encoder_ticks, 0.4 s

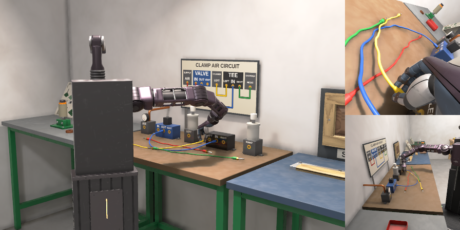R joints 46 96 -78 57 -28 67 81, 297 -586 51, -1 1 -100, 77 64 0, 7, tips 13 29 105, 20 48 106, 3 48 106, -8 35 47, -18 36 43. Torso joints 688. Base. Camera -1761 173 549, 95 -27 -16, -27 -96 0
2569,3139,1165,2701,1732,2815,2970,7,13,29,105,20,48,106,3,48,106,-8,35,47,-18,36,43,688,0,0,2048

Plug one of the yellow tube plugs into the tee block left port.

2581,3091,1192,2600,1700,2873,2964,0,16,54,93,18,36,101,4,36,100,-8,35,47,-18,35,43,688,0,0,2048
